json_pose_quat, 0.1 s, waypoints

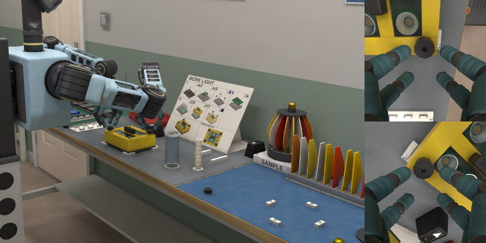R 514 -6 90, 0 0 -100, -66 75 0, 31, tips 18 -24 131, 19 24 131, -19 23 131, -19 -22 131. L 403 135 90, 0 0 -100, -100 0 0, 32, tips 18 24 131, 19 -24 131, -19 -22 131, -19 22 131. Base. Camera -575 -1484 604, 63 74 -26, 77 -64 2
{"right": {"position": [0.514, -0.006, 0.090], "rotation": [0.000, -0.352, 0.936, -0.002], "gripper": 0.031, "thumb": [0.018, -0.024, 0.131], "index": [0.019, 0.024, 0.131], "middle": [-0.019, 0.023, 0.131], "ring": [-0.019, -0.022, 0.131]}, "left": {"position": [0.403, 0.135, 0.090], "rotation": [0.001, 0.706, -0.708, 0.001], "gripper": 0.032, "thumb": [0.018, 0.024, 0.131], "index": [0.019, -0.024, 0.131], "middle": [-0.019, -0.022, 0.131], "ring": [-0.019, 0.022, 0.131]}, "base": [0.000, 0.000, 0.000]}

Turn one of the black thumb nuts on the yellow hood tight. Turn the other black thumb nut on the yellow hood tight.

{"right": {"position": [0.505, 0.000, 0.091], "rotation": [0.000, -0.624, 0.781, -0.002], "thumb": [0.018, -0.023, 0.131], "index": [0.019, 0.023, 0.131], "ring": [-0.019, -0.023, 0.131]}, "left": {"position": [0.391, 0.131, 0.091], "rotation": [0.002, 0.894, -0.447, 0.001], "gripper": 0.031, "index": [0.019, -0.023, 0.131], "middle": [-0.019, -0.023, 0.131]}}
